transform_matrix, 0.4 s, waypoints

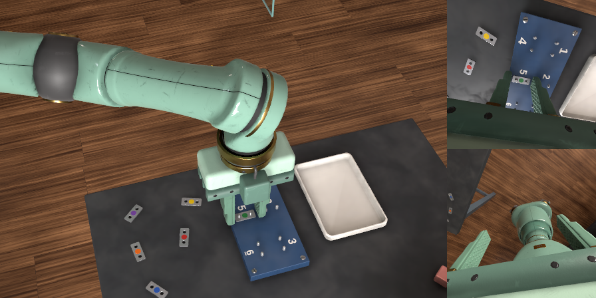R 410 35 275, 0 0 -100, 0 -100 0, 110. L 523 461 24, 0 0 -100, 71 71 1, 33. Camera 725 44 695, -32 57 -76, 88 48 -1
right matrix: 1.000 0.001 -0.002 0.410 0.001 -1.000 -0.001 0.035 -0.002 0.001 -1.000 0.275; gripper: 0.110
left matrix: -0.708 0.706 0.004 0.523 0.706 0.708 0.004 0.461 0.000 0.006 -1.000 0.024; gripper: 0.033

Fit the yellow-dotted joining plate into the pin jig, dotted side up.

right matrix: 1.000 0.001 -0.001 0.410 0.001 -1.000 0.000 0.035 -0.001 0.000 -1.000 0.276
left matrix: -0.680 0.733 0.009 0.512 0.733 0.680 0.008 0.460 0.000 0.012 -1.000 0.040
